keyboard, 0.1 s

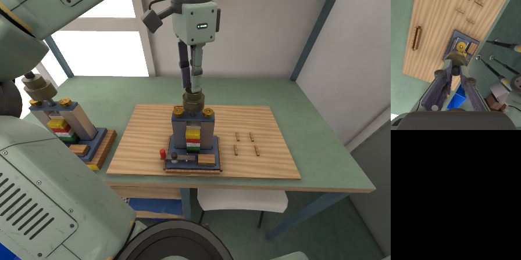R -4 194 334, 1 100 1, 38 0 -92, 15. Base. Head -17 47. Camera 455, 0 73 69, 100 0 0

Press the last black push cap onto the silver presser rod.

> f4 x15
